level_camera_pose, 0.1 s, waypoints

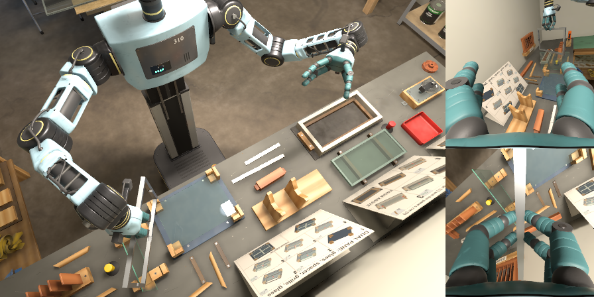R -232 761 133, -1 100 -1, 100 1 -4, 5, tips 18 -10 130, 19 11 131, -19 11 130, -19 -10 130. L 311 715 552, -53 7 -84, -81 23 53, 112, tips 19 66 131, 19 -66 131, -19 -66 131, -19 66 131. Base. Camera 1210, 0 90 43, 100 0 0
R442690283499600499600501496005t500500500i500500500m500500500r500500500 L578679388447507416419523553112t500500500i500500500m500500500r500500500 B500500500

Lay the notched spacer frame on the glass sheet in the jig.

R456690289500600500597500476000t500529481i500457464m500459467r500540467 B501501500
